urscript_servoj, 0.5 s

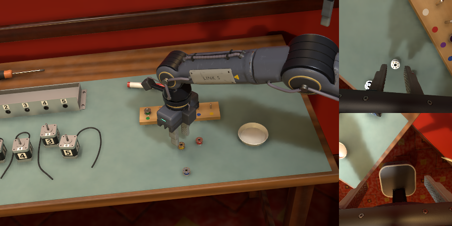R joints -17 35 29 81 -31 84 51, 446 -2 278, 0 0 -100, 0 -100 0, 110. L joints 18 62 -1 43 -19 69 -11, 633 407 45, 1 0 -100, 3 -100 0, 32. Torso joints 529. Camera 70 999 940, 50 -50 -70, -75 -65 -7
servoj([-0.2922, 0.6150, 0.5027, 1.4087, -0.5397, 1.4610, 0.8863]) # right
rq_move(0) # right
servoj([0.3116, 1.0749, -0.0183, 0.7527, -0.3387, 1.2110, -0.1850]) # left
rq_move(180) # left
set_torso([0.529])

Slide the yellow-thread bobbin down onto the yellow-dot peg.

servoj([0.3279, 1.1329, -0.0221, 0.7376, -0.3382, 1.1731, -0.1873]) # left
